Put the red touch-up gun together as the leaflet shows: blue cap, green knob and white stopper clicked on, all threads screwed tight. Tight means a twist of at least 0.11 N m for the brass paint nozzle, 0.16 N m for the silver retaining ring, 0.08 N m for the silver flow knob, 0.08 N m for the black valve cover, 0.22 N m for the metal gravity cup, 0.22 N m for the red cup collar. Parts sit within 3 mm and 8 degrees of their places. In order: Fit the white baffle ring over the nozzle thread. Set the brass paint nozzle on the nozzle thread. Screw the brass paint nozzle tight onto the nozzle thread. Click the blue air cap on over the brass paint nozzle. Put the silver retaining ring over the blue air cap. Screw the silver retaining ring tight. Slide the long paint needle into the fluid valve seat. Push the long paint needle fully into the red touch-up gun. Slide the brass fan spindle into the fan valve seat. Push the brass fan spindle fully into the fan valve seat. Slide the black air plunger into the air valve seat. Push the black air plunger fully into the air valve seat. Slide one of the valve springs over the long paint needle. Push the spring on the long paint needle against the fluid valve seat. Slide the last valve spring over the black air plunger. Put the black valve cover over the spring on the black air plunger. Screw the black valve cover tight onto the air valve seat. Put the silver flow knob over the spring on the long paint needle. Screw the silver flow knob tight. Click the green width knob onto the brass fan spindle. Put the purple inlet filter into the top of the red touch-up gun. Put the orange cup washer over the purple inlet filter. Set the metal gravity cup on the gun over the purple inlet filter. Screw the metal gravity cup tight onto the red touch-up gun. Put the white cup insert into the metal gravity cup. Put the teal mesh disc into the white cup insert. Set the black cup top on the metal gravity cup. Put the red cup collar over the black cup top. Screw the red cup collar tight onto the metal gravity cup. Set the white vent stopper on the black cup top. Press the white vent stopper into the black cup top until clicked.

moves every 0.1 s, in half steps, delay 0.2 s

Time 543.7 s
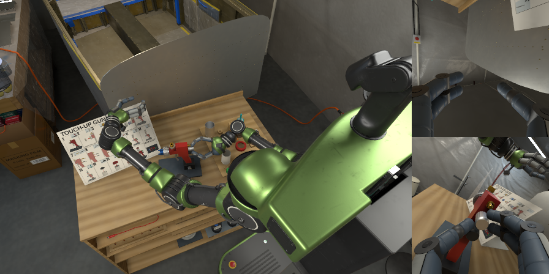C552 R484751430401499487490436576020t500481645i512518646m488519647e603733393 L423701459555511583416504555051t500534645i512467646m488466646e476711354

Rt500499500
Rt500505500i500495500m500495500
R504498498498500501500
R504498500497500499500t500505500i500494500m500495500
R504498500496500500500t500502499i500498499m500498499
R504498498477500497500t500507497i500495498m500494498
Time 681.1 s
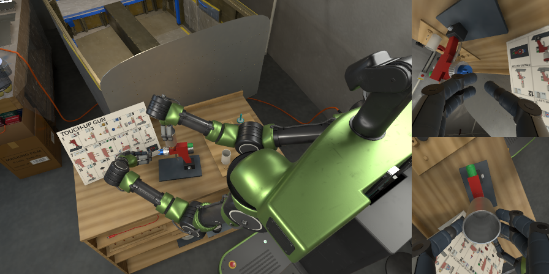C552 R460716427500600500481500402044t500470645i512531646m488531646e539681392 L431744418554554565416525549011t500515646i512487646m488487647e491728335

hold
R505496502501512502500
hold
hold
hold
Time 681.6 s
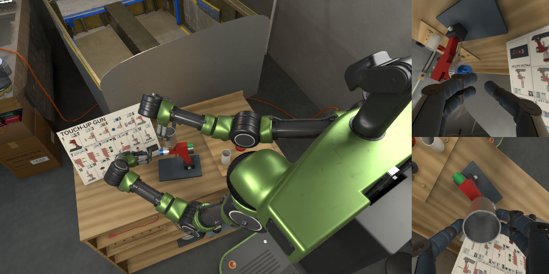C552 R460716427501600500452501412044t500470645i512531646m488531646e536672393 L431744418554554565416525549011t500515646i512487646m488487647e491728335

Rt500505499i500495499m500494499
R503498501500490500500t500499500i500499500m500499500
R503498501498458501500t500498500i500501500m500501500
R502498499498420501500t500497500i500502500m500502500
R504500498498390501500t500496500i500503500m500504500
R505498498500378500500t500496500i500503500m500504500
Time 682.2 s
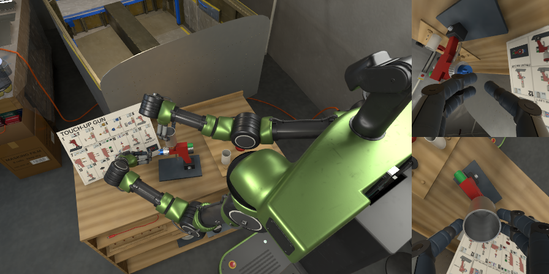C552 R459716427500600499469500405048t500468645i512533646m488533647e537677393 L431744418554554565416525549011t500515646i512487646m488487647e492728335

R505498498500376500500
R504498498501374502500t500497500m500501500
R504498498501374502500
R503498501501382502500
R503498501501416502500
